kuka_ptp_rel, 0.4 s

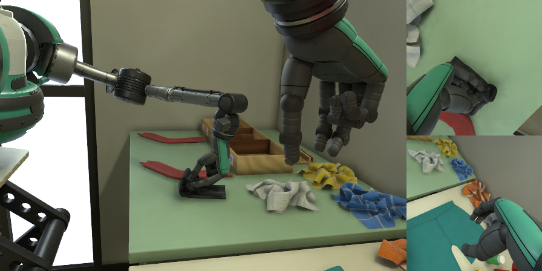R joints -4 103 23 101 112 -61 -12, 503 -380 278, -1 1 -100, 89 45 0, 49, tips 15 15 125, 23 79 126, 6 79 126, -10 40 66, -22 39 59. L joints 77 20 -74 72 74 -104 26, 470 89 46, -72 32 -62, -57 24 79, 0, tips 20 -43 123, 30 -55 126, 5 -49 122, -10 -43 56, -22 -42 51. Torso joints 220. Base. Camera 312 -685 377, 22 94 -26, 98 -21 4

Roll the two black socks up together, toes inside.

L: PTP_REL {A1 0.53, A2 -2.19, A3 -0.01, A4 -4.53, A5 -0.07, A6 0.01, A7 -0.93}
